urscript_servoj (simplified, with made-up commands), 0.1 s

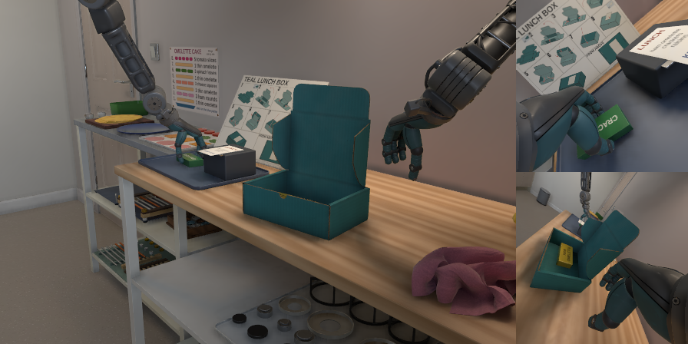R joints -36 55 -102 96 -95 -88 120, -187 -241 1013, 19 -1 -98, 91 39 17, 60, tips 15 9 125, 21 84 125, 4 84 125, -12 84 122. L joints 49 55 -117 80 33 9 24, 364 310 882, 0 0 -100, -58 81 0, 45, tips 15 -16 124, 21 -76 125, 4 -76 125, -12 -76 122. Torso joints 745. Base. Camera -1119 -41 1250, 96 9 -27, 9 -100 0
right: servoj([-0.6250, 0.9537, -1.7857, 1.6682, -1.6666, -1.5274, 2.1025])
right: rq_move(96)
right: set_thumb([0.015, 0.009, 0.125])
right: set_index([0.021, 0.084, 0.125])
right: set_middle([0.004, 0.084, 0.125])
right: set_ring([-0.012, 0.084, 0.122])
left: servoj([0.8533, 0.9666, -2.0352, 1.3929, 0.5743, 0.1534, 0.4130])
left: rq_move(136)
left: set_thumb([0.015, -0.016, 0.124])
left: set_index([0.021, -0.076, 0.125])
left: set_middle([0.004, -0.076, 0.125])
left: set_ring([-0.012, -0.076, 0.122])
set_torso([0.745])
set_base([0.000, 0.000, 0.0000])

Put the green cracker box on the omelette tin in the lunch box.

right: rq_move(95)
left: servoj([0.8837, 0.9939, -2.0506, 1.4385, 0.5681, 0.1363, 0.4205])
left: rq_move(175)
left: set_thumb([0.015, -0.025, 0.123])
left: set_index([0.021, -0.070, 0.124])
left: set_middle([0.004, -0.073, 0.125])
left: set_ring([-0.012, -0.075, 0.122])
set_base([0.000, 0.000, -0.0003])
